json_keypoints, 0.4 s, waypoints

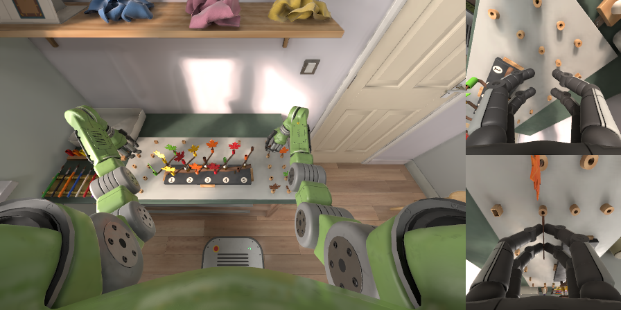R 617 -209 908, 0 31 -95, -100 0 0, 0, tips 18 -6 146, 18 7 146, -18 7 146, -18 -6 146. L 549 496 984, 12 -17 -98, 81 59 0, 27, tips 19 21 147, 18 -22 147, -18 -21 147, -18 21 147. Base. Head 0 57. Camera 105 1 1629, 54 0 -84, 0 -100 0
{"right": {"points": [617.6, -245.9, 1022.4, 627.3, -209.0, 908.2, 607.3, -209.0, 908.3], "thumb": [18.2, -6.0, 145.9], "index": [18.4, 7.1, 146.0], "middle": [-18.4, 6.7, 146.3], "ring": [-18.4, -6.1, 146.2]}, "left": {"points": [534.4, 516.0, 1101.1, 568.0, 509.8, 983.7, 529.9, 482.3, 983.6], "thumb": [18.6, 21.3, 146.7], "index": [18.4, -21.8, 146.7], "middle": [-18.4, -21.1, 147.1], "ring": [-18.4, 21.4, 147.0]}, "base": [0.0, 0.0, 0.000], "head": [0.000, 0.995]}

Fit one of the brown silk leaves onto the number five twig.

{"right": {"points": [583.0, -193.0, 1144.0, 593.9, -148.2, 1032.7, 573.9, -148.3, 1032.5], "thumb": [18.2, -0.4, 143.2], "index": [18.4, -1.5, 142.5], "middle": [-18.4, -3.3, 141.3], "ring": [-18.4, 3.8, 141.3]}, "left": {"points": [534.2, 515.8, 1101.1, 568.0, 509.9, 983.7, 529.6, 482.2, 983.6], "thumb": [18.6, 21.1, 146.7], "middle": [-18.4, -21.2, 147.0], "ring": [-18.4, 21.5, 147.0]}, "head": [-0.001, 0.996]}
